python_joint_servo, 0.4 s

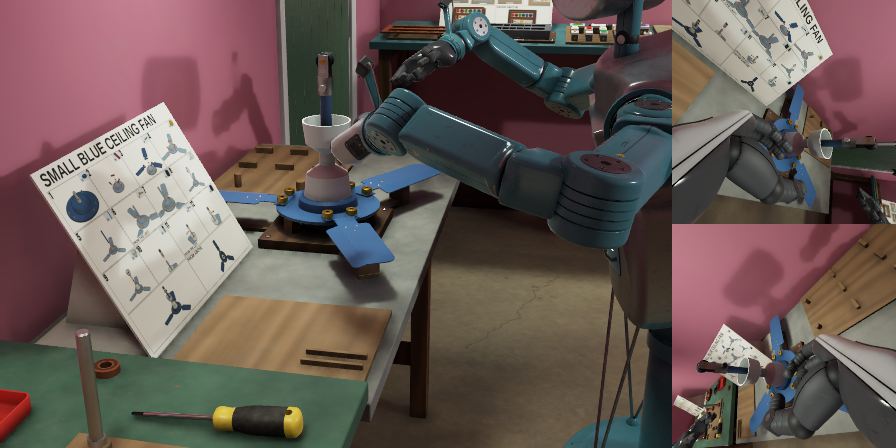R joints 54 63 -9 114 108 -61 94, 558 -216 263, 0 100 -1, 80 -1 -59, 15, tips 18 26 106, 18 68 107, 6 43 74. L joints 112 80 -81 112 133 -44 83, 561 215 262, 0 -100 -1, -73 -1 68, 40, tips 15 -19 125, 23 -74 125, 6 -74 126. Torso joints 96. Base. Camera 277 1524 616, 23 -90 -36, -97 -24 -2
right.servo_j([0.946, 1.093, -0.160, 1.989, 1.881, -1.062, 1.634])
right.gripper.move(0.015)
right.move_thumb(0.018, 0.026, 0.106)
right.move_index(0.018, 0.068, 0.107)
right.move_middle(0.006, 0.043, 0.074)
left.servo_j([1.952, 1.393, -1.418, 1.952, 2.320, -0.761, 1.454])
left.gripper.move(0.040)
left.move_thumb(0.015, -0.019, 0.125)
left.move_index(0.023, -0.074, 0.125)
left.move_middle(0.006, -0.074, 0.126)
torso.move(0.096)
base.move(0.000, 0.000, 0.000)

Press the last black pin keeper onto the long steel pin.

right.servo_j([0.850, 1.214, -0.072, 1.968, 2.043, -1.127, 1.653])
right.move_thumb(0.017, 0.026, 0.106)
left.servo_j([1.940, 1.480, -1.400, 1.968, 2.388, -0.839, 1.411])
